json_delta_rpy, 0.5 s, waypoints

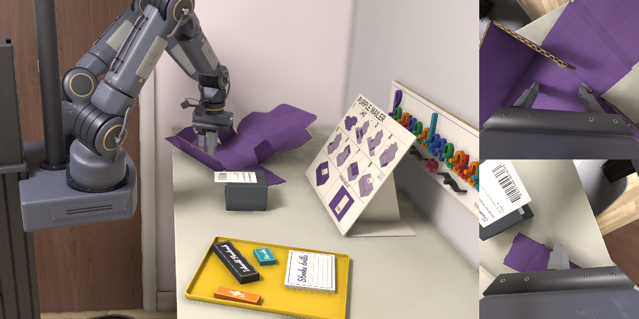R 406 -50 951, 1 0 -100, -77 64 0, 0. L 487 211 865, 0 0 -100, 70 72 0, 79. Base. Camera -141 -1544 1518, 37 86 -35, 93 -38 4

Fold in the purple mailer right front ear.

{"right": {"position": {"x": 50.4, "y": 5.9, "z": -37.8}, "rotation": {"roll": 0.0, "pitch": 0.0, "yaw": 1.0}}, "left": {"position": {"x": -0.3, "y": -0.4, "z": -10.5}, "rotation": {"roll": -0.1, "pitch": -0.1, "yaw": 0.1}}, "base": {"forward": 0.0, "left": -0.1, "turn_left": 0.0}}
